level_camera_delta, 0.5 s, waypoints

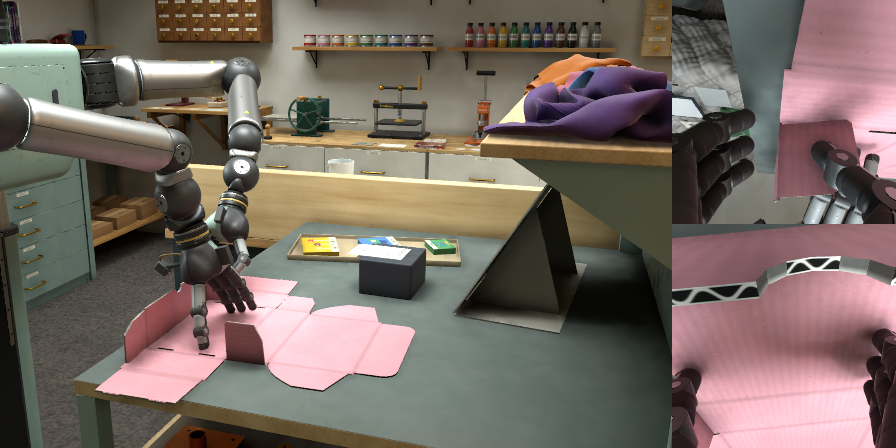R -199 481 1119, 29 96 -4, 28 -4 96, 126, tips 0 -77 144, 23 76 146, 0 74 147, -23 74 147. L -242 460 1286, -18 77 -61, 96 0 -28, 45, tips 0 31 145, 23 -31 146, 0 -32 146, -23 -31 146. Base. Camera 1352, 0 26 96, 100 0 0

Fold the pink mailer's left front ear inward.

R499509500499500500492t500505503i500494503m500500500r500500500 L491502453500500500479t500487497i500508499m500508499r500508499
